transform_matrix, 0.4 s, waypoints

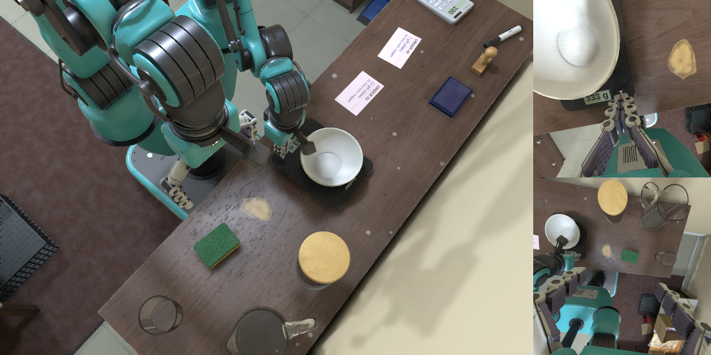R 428 -200 1190, 6 -3 -100, -8 -100 3, 116. L 393 14 867, 0 0 -100, 0 -100 0, 0. Camera 625 -315 1760, -22 26 -94, 76 65 0
right matrix: 0.995 -0.082 0.065 0.428 -0.080 -0.996 -0.034 -0.200 0.067 0.028 -0.997 1.190; gripper: 0.116
left matrix: 1.000 0.000 -0.003 0.393 0.000 -1.000 -0.004 0.014 -0.003 0.004 -1.000 0.867; gripper: 0.000

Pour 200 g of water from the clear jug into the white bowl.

right matrix: 0.907 -0.336 0.253 0.471 -0.303 -0.939 -0.162 -0.220 0.292 0.070 -0.954 1.130
left matrix: 1.000 -0.001 -0.001 0.411 -0.001 -0.994 -0.108 0.068 -0.001 0.108 -0.994 0.940; gripper: 0.049
